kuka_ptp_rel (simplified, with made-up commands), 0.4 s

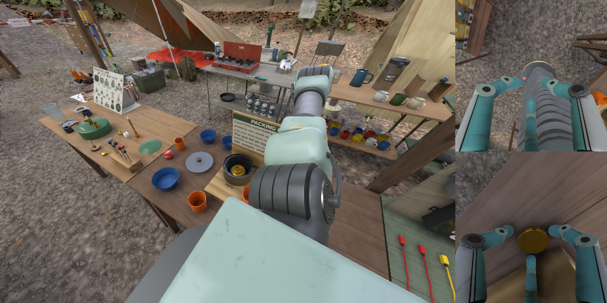R joints 144 77 111 82 24 35 -56, 32 -673 19, 1 12 -99, -35 93 11, 68, tips 0 -42 146, 36 21 147, -36 21 147. L joints 120 67 -93 123 -114 131 -19, 353 329 384, 0 0 -100, 86 -50 0, 40, tips 0 28 147, 24 -14 147, -24 -14 147. Torso joints 416. Base. Head -59 45. Camera 65 -70 673, 36 -60 -71, -86 -51 0

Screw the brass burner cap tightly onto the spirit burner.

R: PTP_REL {A1 0.03, A2 -0.02, A3 -0.04, A4 0.05, A5 0.05, A6 -0.03, A7 -0.03}
R: GRIP(47.4)
R: SET_thumb({thumb_x 0.0, thumb_y 10.2, thumb_z 0.0})
R: SET_index({index_x -7.5, index_y -4.2, index_z 0.1})
R: SET_middle({middle_x 8.0, middle_y -5.2, middle_z 0.1})
L: GRIP(40.4)
